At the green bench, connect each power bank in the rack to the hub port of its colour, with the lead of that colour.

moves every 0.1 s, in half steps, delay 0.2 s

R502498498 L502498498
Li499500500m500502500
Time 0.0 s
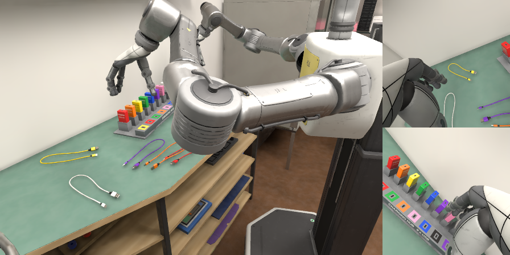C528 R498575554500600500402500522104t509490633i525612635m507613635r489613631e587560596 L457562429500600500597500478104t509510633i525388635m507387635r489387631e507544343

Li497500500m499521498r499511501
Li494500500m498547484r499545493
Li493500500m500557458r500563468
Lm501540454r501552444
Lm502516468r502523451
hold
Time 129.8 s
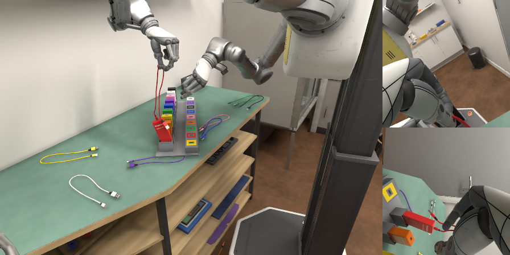C528 R491585476423564500500500400011t515531635i516570636m507547580r489544571e585588553 L480555456510598480421520558000t519455623i520446623m507451568r489454560e473480409

Lt505468481
L502496500t505468481
L502494500t505468481
L502492500t505468481
L502492498t505468480
L502490498t505468480
L500488500t505468481
L500488500t505468481
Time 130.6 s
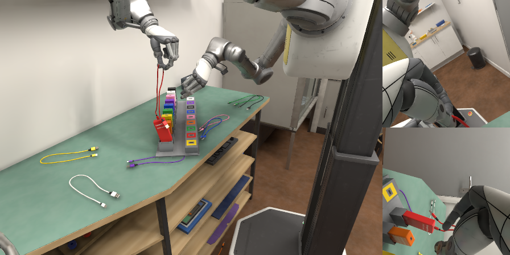C528 R491585476423564500500500400011t515531635i516570636m507547580r489544571e585588553 L479554456510598480421520558000t519455623i520446623m507451568r489454560e473480408

L502490500t505468481
L502490498t505468481
L500492498t505468480
L500494500t505468480
L502494500t505468481
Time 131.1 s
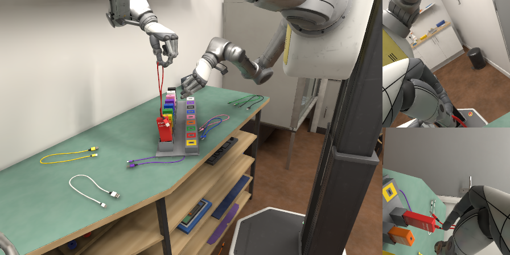C528 R491585476423564500500500400011t515531635i516570636m507547580r489544571e585588553 L479552456510598480421520558000t519455623i520446623m507451568r489454560e473478408

Lt505468481
Lt505468481
L504500499t505468481
L502502500t505468480
L502502498t505468480
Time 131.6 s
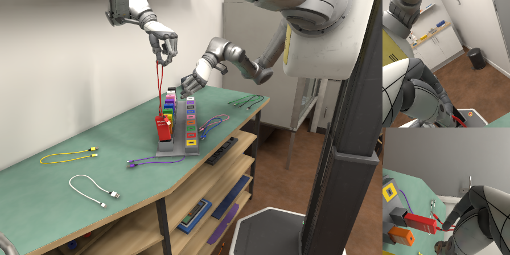C528 R491585476423564500500500400011t515531635i516570636m507547580r489544571e585588553 L479551456510598480421520558000t519455623i520446623m507451568r489454560e473478408

L502504498t505468481
L504506499t505468481
L504508499t505468481
L502508498t505468481
L502506498t505468480
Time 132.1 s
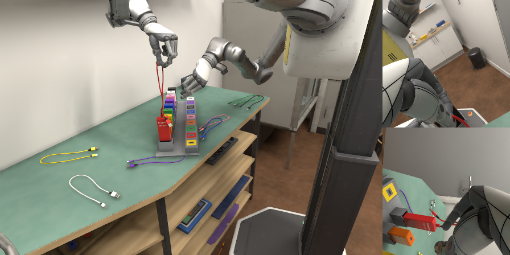C528 R491585476423564500500500400011t515531635i516570636m507547580r489544571e585588553 L479553456510598480421519558000t519455623i520446623m507451568r489454560e473479408

L504506499t505468480
L504506499t505468481
Lt505468481
L502500500t505468481
Lt505468480
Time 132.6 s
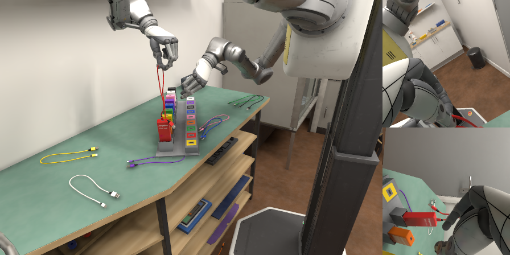C528 R491585476423564500500500400011t515531635i516570636m507547580r489544571e585588553 L479555456510598480421519558000t519455623i520446623m507451568r489454560e473480409

Lt505468480
Lt505468481
Lt505468481
Lt505468481
Lt505468480
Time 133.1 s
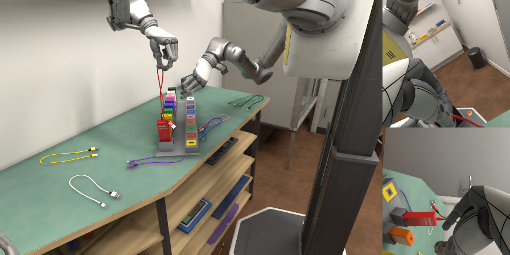C528 R491585476423564500500500400011t515531635i516570636m507547580r489544571e585588553 L479555456510598480421519558000t519455623i520446623m507451568r489454560e473480409

Lt505468480
Lt505468481
Lt505468481
Lt505468481
L502496498t505468480
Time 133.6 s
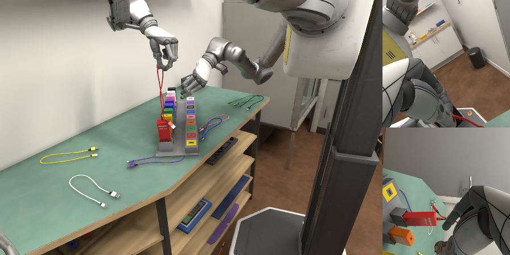C528 R491585476423564500500500400011t515531635i516570636m507547580r489544571e585588553 L479555456510598480421519558000t519455623i520446623m507451568r489454560e473480409

Lt505468480
L504494497t505468481
L504492497t505468481
L502490498t505468481
L502490498t505468480
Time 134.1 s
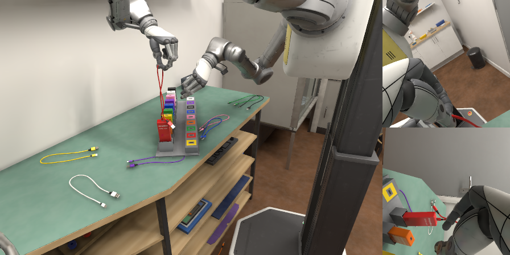C528 R491585476423564500500500400011t515531635i516570636m507547580r489544571e585588553 L479555456510598480421519558000t519455623i520446623m507451568r489454560e473480409

L504490497t505468480
L504490497t505468481
L502490498t505468481
L502490498t505468481
L502492498t505468480
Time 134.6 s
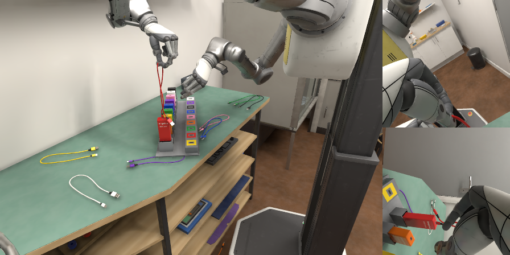C528 R491585476423564500500500400011t515531635i516570636m507547580r489544571e585588553 L479552456510598480421519558000t519455623i520446623m507451568r489454560e473479408

L504494499t505468480
L504494499t505468481
Lt505468481
Lt505468481
Lt505468480
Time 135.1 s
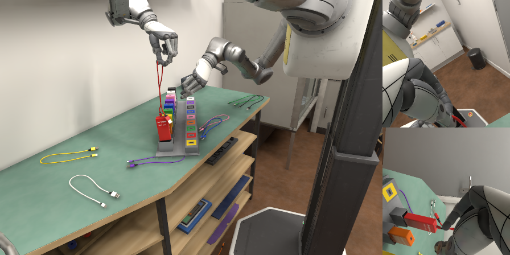C528 R491585476423564500500500400011t515531635i516570636m507547580r489544571e585588553 L479551456510598480421520558000t519455623i520446623m507451568r489454560e473478407

Lt505468480
Lt505468481
Lt505468481
Lt505468481
Lt505468480
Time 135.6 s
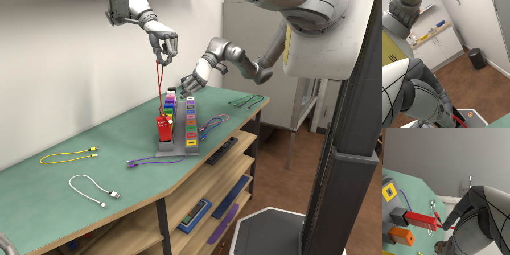C528 R491585476423564500500500400011t515531635i516570636m507547580r489544571e585588553 L479551456510598480421520558000t519455623i520446623m507451568r489454560e473478407

Lt505468480
Lt505468481
Lt505468481
Lt505468481
Lt505468480
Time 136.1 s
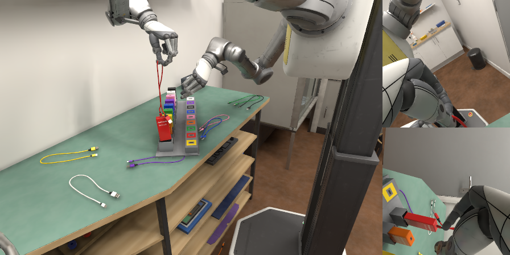C528 R491585476423564500500500400011t515531635i516570636m507547580r489544571e585588553 L479551456510598480421520558000t519455623i520446623m507451568r489454560e473478407

Lt505468480
Lt505468481
Lt505468481
Lt505468481
Lt505468480
Lt505468480
Lt505468481
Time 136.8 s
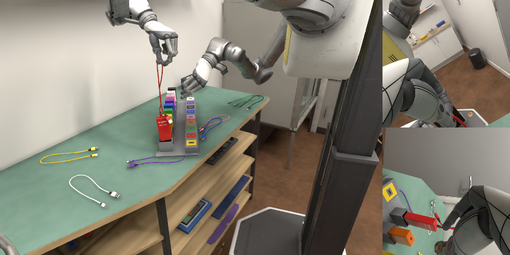C528 R491585476423564500500500400011t515531635i516570636m507547580r489544571e585588553 L479551456510598480421520558000t519455623i520446623m507451568r489454560e473478407

Lt505468481
Lt505468481
Lt505468481
Lt505468480
Lt505468480
Lt505468481
Lt505468481
Lt505468481
Lt505468480
Lt505468480
Lt505468481
Lt505468481
Lt505468481
Lt505468481
Lt505468480
Lt505468480
Lt505468481
Lt505468481
Lt505468481
Lt505468480
Lt505468480
Lt505468481
Lt505468481
Lt505468481
Lt505468481
Lt505468480
Lt505468480
Lt505468481
Lt505468481
Lt505468481
Lt505468481
Lt505468480
Lt505468480
Lt505468481
Lt505468481
Lt505468481
Lt505468481
Lt505468480
Lt505468480
L502498498500502500500t505468481
L502498498500504500500t505468481
L502498498500506500500t505468481
L504498497500508500500t505468481e504492513
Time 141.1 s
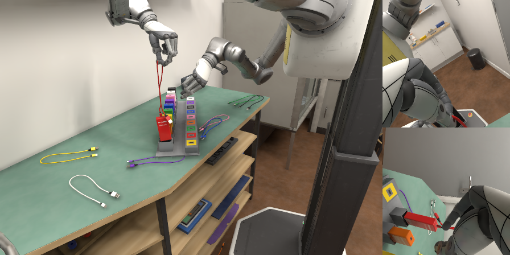C528 R491585476423564500500500400011t515531635i516570636m507547580r489544571e585588553 L479551455510598480421520559000t519455623i520446623m507451568r489454560e473478408

L504498497500508502500t505468480e506484513
L504496497500508502500t505468480e505488515
L502496498500508500500t505468481e505490515
L502498498500508500500t505468481e505492515
L504498497500508500500t505468481e504494512
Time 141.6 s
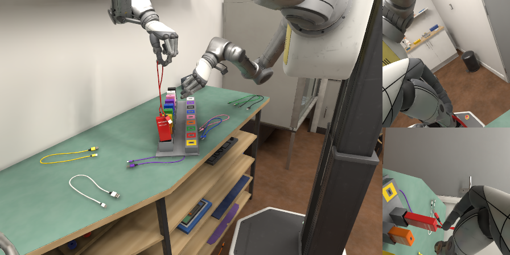C528 R491585476423564500500500400011t515531635i516570636m507547580r489544571e585588553 L479551455508598479426520564000t519455623i520446623m507451568r489454560e474475410

L503498495500508500500t505468481
L501496496500508502500t505468480
L502496498500506502500t505468480
L504498499500504500500t505468481
Lt505468481
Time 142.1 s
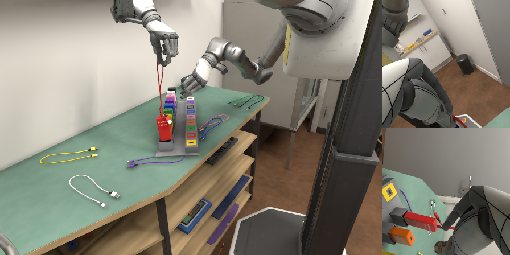C528 R491585476423564500500500400011t515531635i516570636m507547580r489544571e584589553 L479551454506598479431519570000t519455623i520446623m507451568r489454560e475473411

L502498498t505468481
Lt505468481
Lt505468480
Lt505468480
Lt505468481
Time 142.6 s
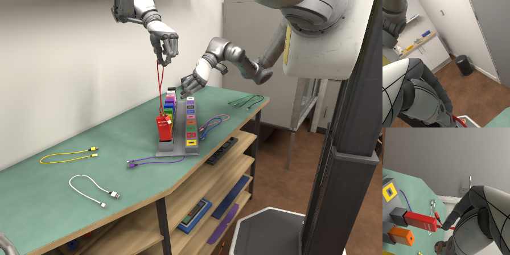C528 R491585476423564500500500400011t515531635i516570636m507547580r489544571e584589553 L479551454507598479432520570000t519455623i520446623m507451568r489454560e475473412

Lt505468481
Lt505468481
Lt505468481
Lt505468480
Lt505468480
Lt505468481
Lt505468481
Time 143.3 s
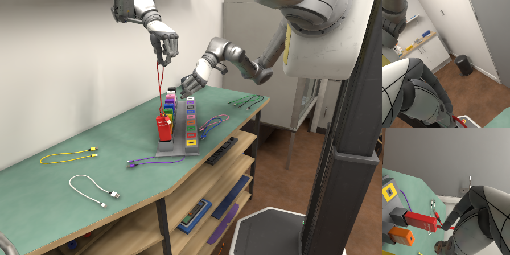C528 R491585476423564500500500400011t515531635i516570636m507547580r489544571e585589553 L479551454507598479432520570000t519455623i520446623m507451568r489454560e475473412

Lt505468481
Lt505468481
Lt505468480
Lt505468480
Lt505468481
Lt505468481
Lt505468481
Lt505468481
Lt505468480
Lt505468480
Lt505468481
Lt505468481
Lt505468481
Lt505468481
Lt505468480
Lt505468480
Lt505468481
Lt505468481
Lt505468481
L502498500500502500500t505468481
Lt505468480
L502498498500502502500t505468480
L502500498500502502500t505468481
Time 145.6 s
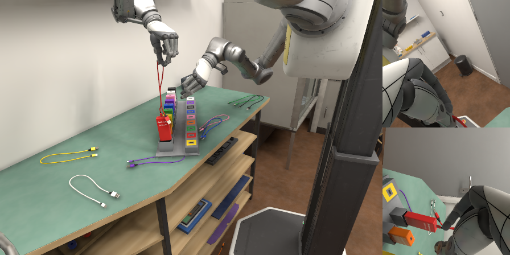C528 R491585476423564500500500400011t515531635i516570636m507547580r489544571e585589553 L479551454507597479432520571000t519455623i520446623m507451568r489454560e475473412

L504500497500504500500t505468481
Lt505468481
L502500498500502500500t505468481
L500500498500504502500t505468480
Lt505468480
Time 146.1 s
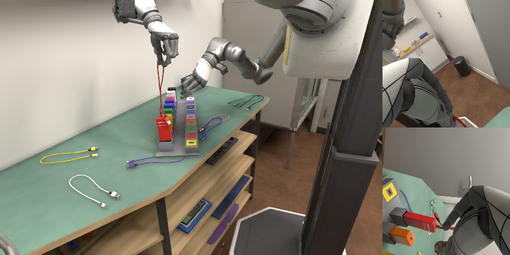C528 R491585476423564500500500400011t515531635i516570636m507547580r489544571e585589553 L479551454506597478434520572000t519455623i520446623m507451568r489454560e475473412

L502498498500502500500t505468481
L502500498500502500500t505468481
L502500498500504500500t505468481
Lt505468481
L500500498500502500500t505468480
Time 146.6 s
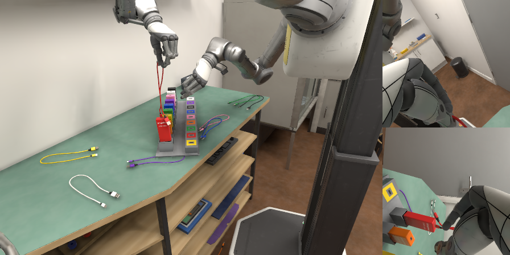C528 R491585476423564500500500400011t515531635i516570636m507547580r489544571e585589553 L478552454505597478436520574000t519455623i520446623m507451568r489454560e475473412

L500500498500504502500t505468480
L502500498t505468481
L502500498t505468481
L502502498t505468481
L504504499t505468481
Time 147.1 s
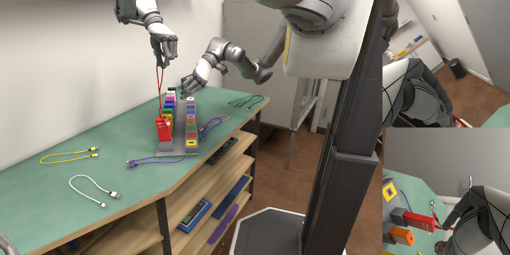C528 R491585476423564500500500400011t515531635i516570636m507547580r489544571e584589553 L478553454504597478438520576000t519455623i520446623m507451568r489454560e476473413

L504504499t505468480
L504504499t505468480
L504502499t505468481
L502502498t505468481
L502502498t505468481
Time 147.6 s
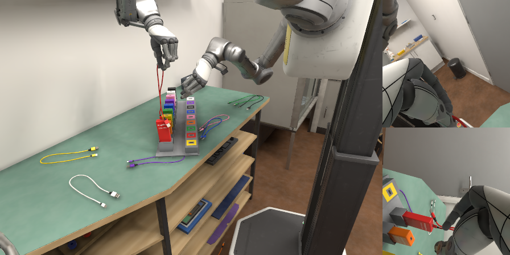C528 R491585476423564500500500400011t515531635i516570636m507547580r489544571e585589553 L478554454504597478438520576000t519455623i520446623m507451568r489454560e475474413

Lt505468481
L504498499500502500500t505468480
Lt505468480
Lt505468481
Lt505468481
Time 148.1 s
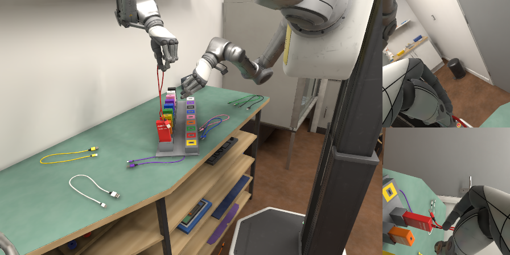C528 R491585476423564500500500400011t515531635i516570636m507547580r489544571e585589553 L478555454504597478438520576000t519455623i520446623m507451568r489454560e475475413

L502498498t505468481
Lt505468481
Lt505468480
Lt505468480
Lt505468481
L502498500t505468481
L502500500t505468481
L502504500t505468481
L502508498t505468480
L504512497t505468480
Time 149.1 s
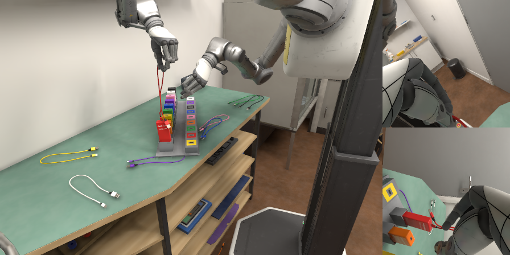C528 R491585476423564500500500400011t515531635i516570636m507547580r489544571e585589553 L478555454504597478439520576000t519455623i520446623m507451568r489454560e475475414

L504514497t505468481
L502516500t505468481
L502516500t505468481
L502516500t505468481
L502516498t505468480
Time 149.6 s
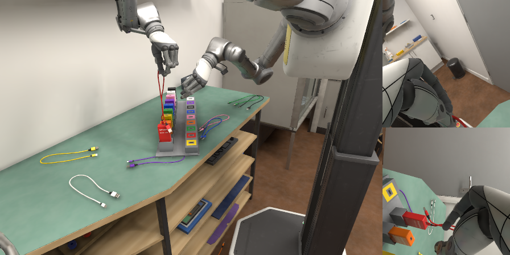C528 R491585476423564500500500400011t515531635i516570636m507547580r489544571e584589553 L478560454504597478439520576000t519455623i520446623m507451568r489454560e474477414

L504514497t505468480
L504512497t505468481
L502508500t505468481
L502506500t505468481
Lt505468481
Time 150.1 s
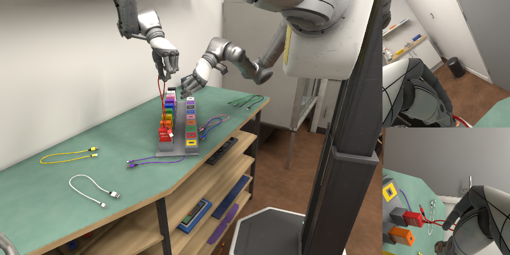C528 R491585476423564500500500400011t515531635i516570636m507547580r489544571e584589553 L478564454504597478439520576000t519455623i520446623m507451568r489454560e474480415

Lt505468480
Lt505468480
Lt505468481
Lt505468481
Lt505468481
Lt505468481
Lt505468480
Lt505468480
Lt505468481
Lt505468481
Lt505468481
Lt505468481
Lt505468480
Lt505468480
Lt505468481
Lt505468481
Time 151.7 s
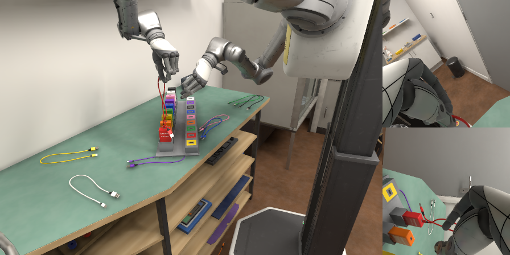C528 R491585476423564500500500400011t515531635i516570636m507547580r489544571e585589553 L478565454504597478439520576000t519455623i520446623m507451568r489454560e474481415

Lt505468481
Lt505468481
Lt505468480
Lt505468480
Lt505468481
Lt505468481
Lt505468481
Lt505468481
Lt505468480
Lt505468480
Lt505468481
Lt505468481
Lt505468481
Lt505468481
Lt505468480
Lt505468480
Lt505468481
Lt505468481
Lt505468481
Lt505468481
Lt505468480
Lt505468480
Lt505468481
Lt505468481
Lt505468481
Lt505468481
Lt505468480
Lt505468480
Lt505468481
Lt505468481
Lt505468481
Lt505468481
Lt505468480
Lt505468480
Lt505468481
Lt505468481
Lt505468481
Lt505468481
Lt505468480
Lt505468480
Lt505468481
Lt505468481
Lt505468481
Lt505468481
Lt505468480
R504500497 L502500498500498500500t505468480
R506502497502500500500 L506500499500496500500t505468481
R509504494506500501500 L508500499500492500500t505468481
R513506492511500502500 L512500498500486500500t505468481
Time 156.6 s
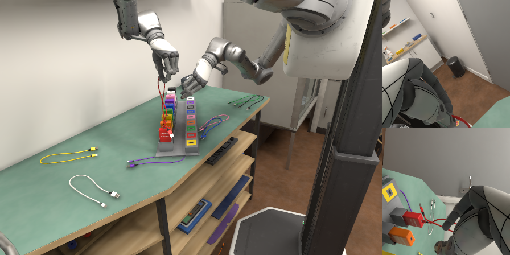C528 R492585476423564500500500400011t515531635i516570636m507547580r489544571e585589553 L478565454504597478438520576000t519455623i520446623m507451568r489454560e474481415

R516510489515500504500 L516502497500482500500t505468481
R520512487519500503500 L520504497502478500500t505468480
R524516484523500502500 L522504496502472500500t505468480
R525518482527500504500e493512473 L526504496500466500500t505468481
R525520482529500505500 L528504495500464500500t505468481
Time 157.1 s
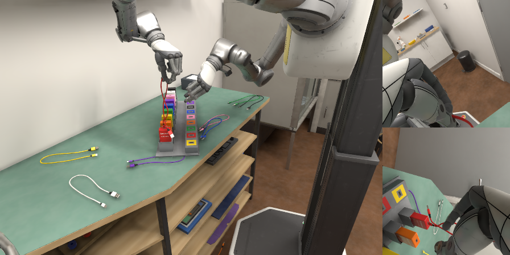C528 R495588474422562508500514401011t515531635i516570636m507547580r489544571e584590551 L482566454508598479426519565000t519455623i520446623m507451568r489454560e473482412

R525520480527500506500 L528504495500464500500t505468481
R521518478525500504500 L528506495500464498500t505468481e497504468
R515516477525500504500 L526506498502464498500t505468481e497506468
R510516476523500504500 L524504498502464500500t505468480
R508516474521500503500 L524504496500464500500t505468480
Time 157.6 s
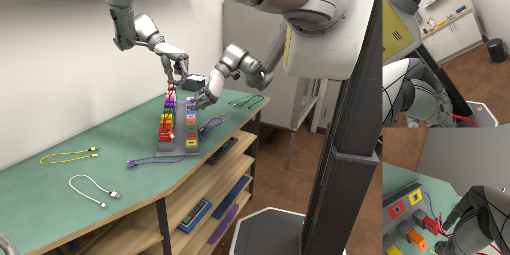C528 R501593469419554523499538408011t515531635i516570636m507547580r489544571e583593543 L489568453514597482409520536000t519455623i520446623m507451568r489454560e472484404

R506516473521502503500 L522506496500464500500t505468481
R504514473521502503500 L520506499502464500500t505468481
R504514473519500503500 L516504499502464500500t505468481
R504514473519500503500 L512502502502464500500t505468481
R504514475519500503500 L509500503500464500500t505468481
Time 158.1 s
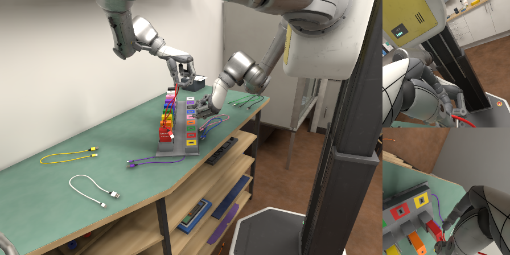C528 R502597463418546533497555416011t515531635i516570636m507547580r489544571e577595534 L494569453519597488402519507000t519455623i520446623m507451568r489454560e471485392

R502514475519500503500 L505500503500464500500t505468481
R502516475519500503500 L501500506502464500500t505468481
R504516475519500503500 L497498507502464500500t505468481
R504514475519500503500 L497498509502464500500t505468481
R502512477517500503500 L497498509500464500500t505468481
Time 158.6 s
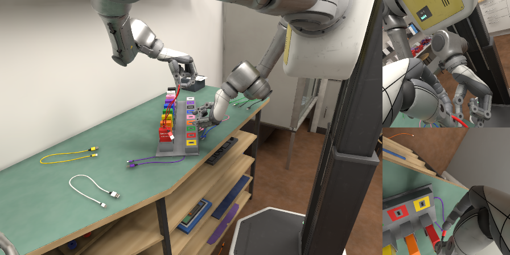C528 R502601456416536542495570429011t515531635i516570636m507547580r489544571e572595525 L496570454522598496407519470000t519455623i520446623m507451568r489454560e472486380

R503510481514500502500 L497498507500464500500t505468481e509496468
R504508485512500502500 L497498507502464500500t505468481
R502506489511500502500 L497498507502466500500t505468481
R503504493506500501500 L497498505500466500500t505468481
R503502495 L495498505500464500500t505468481
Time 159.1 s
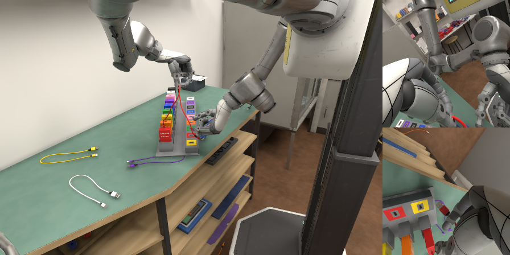C528 R502604450416527547493580440011t515531635i516570636m507547580r489544571e568594517 L494570456522597504423520440000t519455623i520446623m507451568r489454560e475486370

R504500497500498500500 L495498505500464500500t505468481
L494498503500464502500t505468481
L494498503500464502500t505468481
L494498503500464500500t505468481
L494498501502464500500t505468481
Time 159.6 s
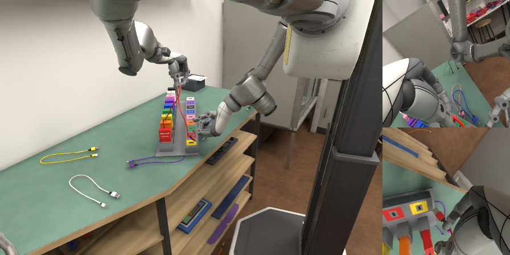C528 R502605449415526546493581442011t515531635i516570636m507547580r489544571e567594515 L492570458519598510448519417000t519455623i520446623m507451568r489454560e478485361

L494498501502464502500t505468481
L494498503500468502500t505468481
L496498503500474500500t505468481
L498498502500478500500t505468481
L498498502500482500500t505468481
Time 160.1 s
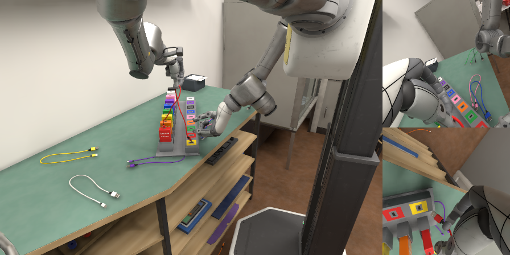C528 R502605449415526546493581442011t515531635i516570636m507547580r489544571e567594515 L489570458515597517477520405000t519455623i520446623m507451568r489454560e482484353

L500498502500488502500t505468481
L502500502500492502500t505468481
L502498502t505468481
L502498502t505468481
Lt505468481
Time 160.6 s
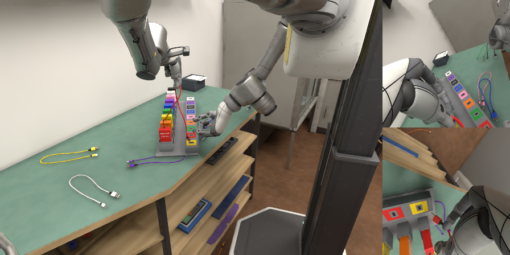C528 R502605449415526546493581442011t515531635i516570636m507547580r489544571e567594516 L488570458513597519489520403000t519455623i520446623m507451568r489454560e483484351

Lt505468481
Lt505468481
R502498502 Lt505468481
R503498504 Lt505468481
L505498503t505468481
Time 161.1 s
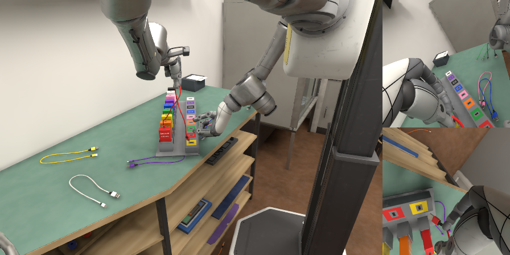C528 R502605449415526546493581442011t515531635i516570636m507547580r489544571e567594516 L488570458513597519489520403000t519455623i520446623m507451568r489454560e484484351

Lt505468481
Lt505468481
Lt505468481
Lt505468481
Lt505468481
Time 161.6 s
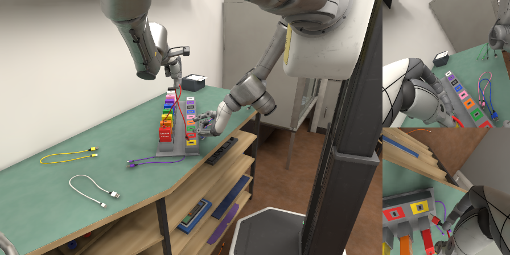C528 R502605450415526546493581442011t515531635i516570636m507547580r489544571e567594516 L488570459513597519489520403000t519455623i520446623m507451568r489454560e483484351

Lt505468481
Lt505468481
Lt505468481
Lt505468481
Lt505468481
Lt505468481
Lt505468481
Lt505468481
Lt505468481
Lt505468481
Lt505468481
Lt505468481
Lt505468481
Lt505468481
Lt505468481
Lt505468481
Lt505468481
Lt505468481
Lt505468481
Lt505468481
Lt505468481
Lt505468481
Lt505468481
Lt505468481
Lt505468481
Lt505468481
Lt505468481
Lt505468481
Lt505468481
Lt505468481
Lt505468481
Lt505468481
Lt505468481
Lt505468481
Lt505468481
Lt505468481
Lt505468481
Lt505468481
Lt505468481
Lt505468481
Lt505468481
Lt505468481
Lt505468481
Lt505468481
Lt505468481
Lt505468481
R502502500498502502500 Lt505468481
R502506500495504505500 Lt505468481
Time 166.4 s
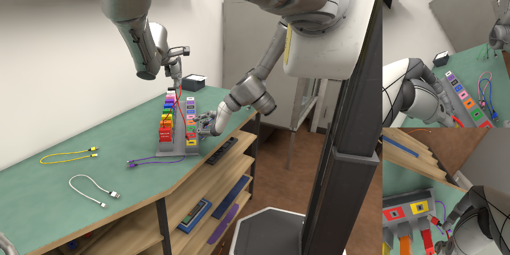C528 R502605449415526546493581442011t515531635i516570636m507547580r489544571e567594516 L488570459513597519489520403000t519455623i520446623m507451568r489454560e483484351

R502514498489506508500 Lt505468481
R499524494482508511500 Lt505468481
R499530492476510514500 Lt505468481
R498532490472510517500 Lt505468481
R497532492474510516500 Lt505468481
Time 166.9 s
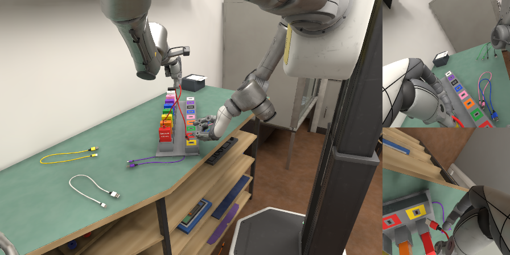C528 R502608449416525549486575436011t515531635i516570636m507547580r489544571e570595516 L488570459513597519489520403000t519455623i520446623m507451568r489454560e483484351

R493528497478508514500 Lt505468481
R490522502483506509500 Lt505468481
R485512507491504506500 Lt505468481
R481504509 Lt505468481
R481502509 Lt505468481
